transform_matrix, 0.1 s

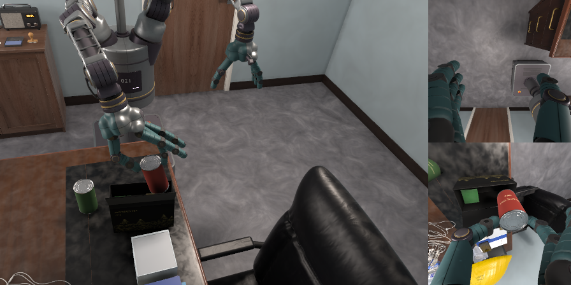R 1036 -55 1097, 28 24 -93, 12 95 29, 70, tips 0 -13 230, 37 164 206, 0 85 235, -37 164 206. L 557 499 1095, 0 -1 -100, 0 -100 1, 202, tips 0 120 232, 37 -117 235, 0 -117 235, -37 -117 235. Camera 1884 -138 1975, -69 29 -66, 30 95 10
right matrix: -0.954 0.119 0.277 1.036 0.189 0.951 0.244 -0.055 -0.234 0.286 -0.929 1.097; gripper: 0.070; thumb: 0.000 -0.013 0.230; index: 0.037 0.164 0.206; middle: 0.000 0.085 0.235; ring: -0.037 0.164 0.206
left matrix: 1.000 -0.003 -0.004 0.557 -0.003 -1.000 -0.006 0.499 -0.004 0.006 -1.000 1.095; gripper: 0.202; thumb: 0.000 0.120 0.232; index: 0.037 -0.117 0.235; middle: 0.000 -0.117 0.235; ring: -0.037 -0.117 0.235

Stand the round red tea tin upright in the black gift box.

right matrix: -0.952 0.117 0.284 1.036 0.191 0.949 0.250 -0.052 -0.240 0.292 -0.926 1.086; gripper: 0.055; thumb: 0.000 -0.007 0.227; middle: 0.000 0.074 0.236
left matrix: 1.000 -0.004 -0.004 0.558 -0.004 -1.000 -0.004 0.499 -0.004 0.004 -1.000 1.094; index: 0.037 -0.117 0.234; middle: 0.000 -0.117 0.234; ring: -0.037 -0.117 0.234
